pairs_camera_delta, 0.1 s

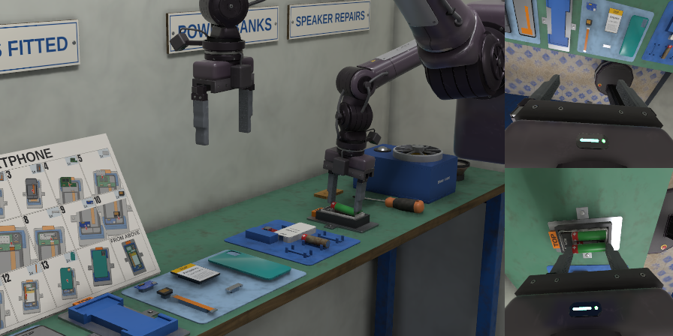R 216 80 1942, -7 95 30, 77 24 -59, 63. L -47 -62 1387, 0 97 25, 56 -20 80, 110. Base. Camera 614, 1 -97 -25

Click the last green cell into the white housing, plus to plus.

R: position x=+3 y=+2 z=-1 rotation rx=-0.4 ry=+0.1 rz=-0.4 grip=-10 | L: position x=+0 y=+0 z=+0 rotation rx=+0.0 ry=+0.0 rz=+0.1 | base forward=+0 left=+0 turn_left=+0.0
